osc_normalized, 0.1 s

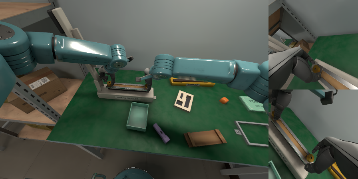R 549 -49 109, 0 0 -100, 99 14 0, 27, tips 15 18 124, 15 76 126, 6 44 74. L 562 167 110, -1 0 -100, -49 -87 1, 22, tips 15 -22 124, 15 -75 127, 6 -44 74. Base. Camera 157 4 513, 66 3 -75, 5 -100 0

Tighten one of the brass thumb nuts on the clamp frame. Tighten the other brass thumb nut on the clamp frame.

[0.000, 0.000, 0.000, 0.000, 0.000, 0.000, 0.44, 0.000, 0.000, 0.000, 0.000, 0.000, 0.000, 0.000, 0.000, 0.000, 0.002, 0.000, -0.001, -0.009, -0.003, 0.312, 0.54, 0.000, 0.000, 0.000, 0.000, 0.000, 0.000, 0.000, 0.000, 0.000, 0.000, 0.000, 0.000]
